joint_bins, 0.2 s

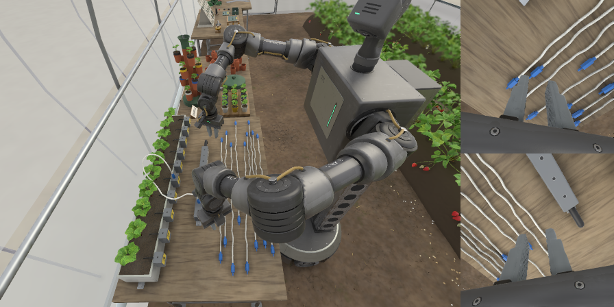R joints 102 13 -117 86 -69 13 -83, 564 -142 163, -1 -4 -100, 91 -41 1, 23. L joints 103 33 -127 95 -62 9 -88, 543 306 126, -2 3 -100, -85 -53 0, 23. Torso joints 778. Base. Camera 474 627 884, 1 -66 -75, -100 3 -4

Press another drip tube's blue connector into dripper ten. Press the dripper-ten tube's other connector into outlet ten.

127 118 109 126 114 129 104 54 128 110 111 115 113 130 95 54 128 128 128 128
